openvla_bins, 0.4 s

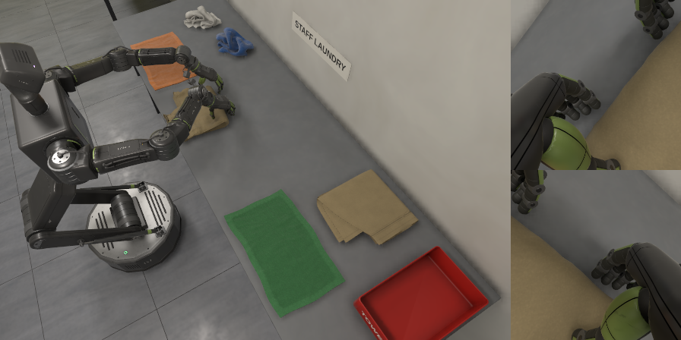R -162 -266 1513, -5 51 86, 84 -44 31, 65, tips 15 7 124, 21 86 125, 4 87 125, -12 87 122, -28 89 109. L -218 -391 1591, -1 57 82, -100 4 -4, 65, tips 15 -7 125, 21 -86 126, 4 -87 126, -13 -87 122, -28 -89 109. Base. Camera 1166, -4 -53 -85

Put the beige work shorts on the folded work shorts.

128 130 130 128 128 128 172 128 128 128 128 128 128 128 128 128 128 128 128 128 128 128 128 130 130 128 128 128 171 128 128 128 128 128 128 128 128 128 128 128 128 128 128 128 128 128 128
